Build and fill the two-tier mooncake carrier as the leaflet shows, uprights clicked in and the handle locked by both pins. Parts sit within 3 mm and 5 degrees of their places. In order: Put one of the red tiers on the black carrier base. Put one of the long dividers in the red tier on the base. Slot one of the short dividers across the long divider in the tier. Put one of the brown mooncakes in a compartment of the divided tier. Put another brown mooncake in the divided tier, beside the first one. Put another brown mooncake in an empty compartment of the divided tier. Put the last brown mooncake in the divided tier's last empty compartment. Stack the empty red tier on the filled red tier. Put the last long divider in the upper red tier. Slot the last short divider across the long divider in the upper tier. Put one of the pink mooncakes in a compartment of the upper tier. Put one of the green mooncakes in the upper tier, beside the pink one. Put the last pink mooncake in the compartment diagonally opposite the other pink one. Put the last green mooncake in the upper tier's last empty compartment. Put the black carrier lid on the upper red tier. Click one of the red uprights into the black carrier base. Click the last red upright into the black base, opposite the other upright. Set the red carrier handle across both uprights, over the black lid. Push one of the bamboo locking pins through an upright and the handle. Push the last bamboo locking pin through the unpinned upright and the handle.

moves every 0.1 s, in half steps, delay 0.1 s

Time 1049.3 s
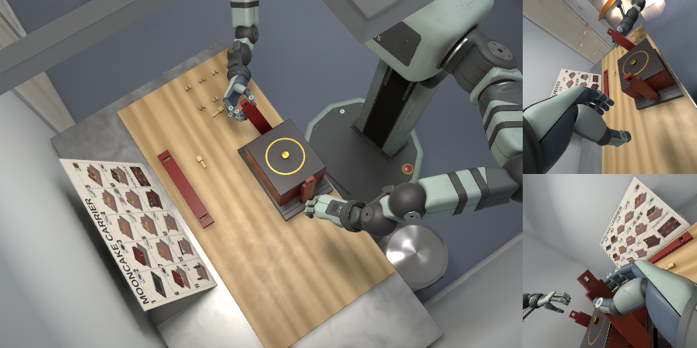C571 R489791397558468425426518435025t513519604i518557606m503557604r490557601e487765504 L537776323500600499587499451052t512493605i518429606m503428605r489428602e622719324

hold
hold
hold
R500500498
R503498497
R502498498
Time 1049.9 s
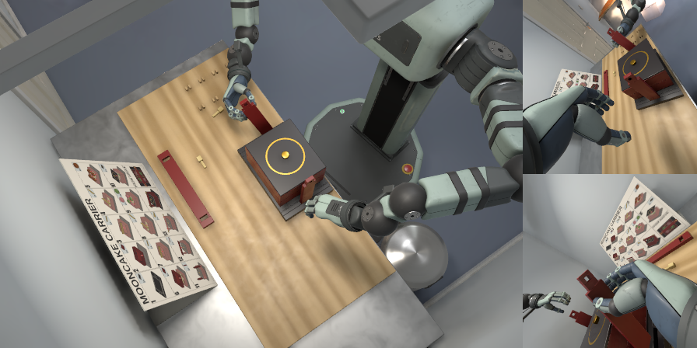C571 R489792397558468425426518435025t513519604i518557606m503557604r490557601e487765504 L537776323500600499587499451052t512493605i518429606m503428605r489428602e622719324

hold
hold
hold
R500500500493494503500
R498504500487488505500
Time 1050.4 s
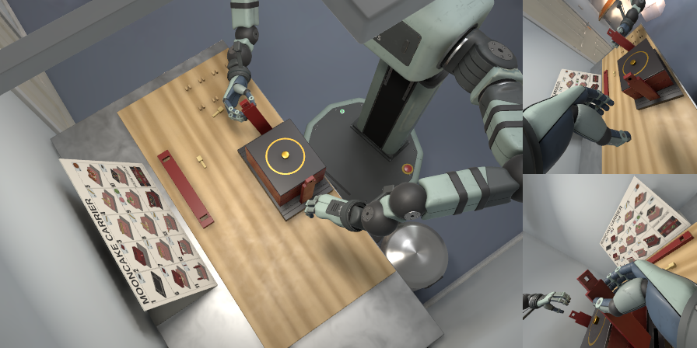C571 R489792397559467426427516434025t513519604i518557606m503557604r490557601e486766503 L537776323500600499587499451052t512493605i518429606m503428605r489428602e622719324

R496504501485486505500
R498504502487488503500
R500502500491492502500
hold
hold
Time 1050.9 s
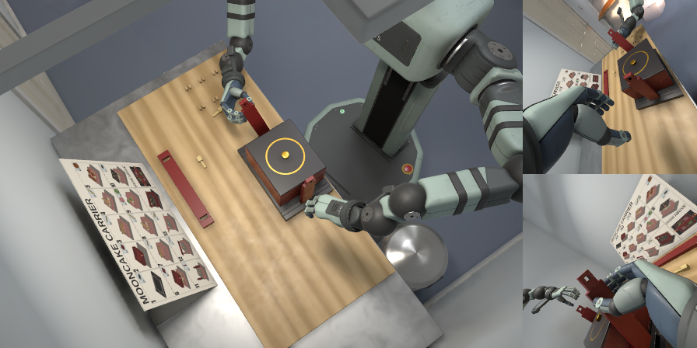C571 R488793397566462436433507427025t513519604i518557606m503557604r490557601e486770498 L537776323500600499587499451052t512493605i518429606m503428605r489428602e622719324

hold
hold
R502508500
R502516498498500500500
R500516498
